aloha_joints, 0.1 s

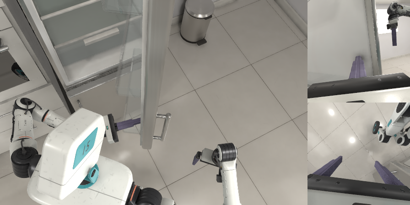R joints 136 98 -112 121 -83 113 -154, 295 -450 930, 0 0 -100, 0 100 0, 128. L joints 62 38 -107 125 -63 -42 -62, 406 -86 910, 54 -83 10, -84 -55 0, 0. Torso joints 266. Camera -39 -234 2162, 41 8 -91, 31 -95 5
[1.087, 0.670, -1.868, 2.176, -1.108, -0.731, -1.091, 0.00, 2.376, 1.708, -1.957, 2.107, -1.441, 1.977, -2.695, 1.00, 0.266]

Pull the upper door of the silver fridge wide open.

[1.156, 0.531, -1.822, 2.077, -0.945, -0.687, -1.135, 0.00, 2.377, 1.707, -1.955, 2.105, -1.438, 1.979, -2.696, 1.00, 0.265]
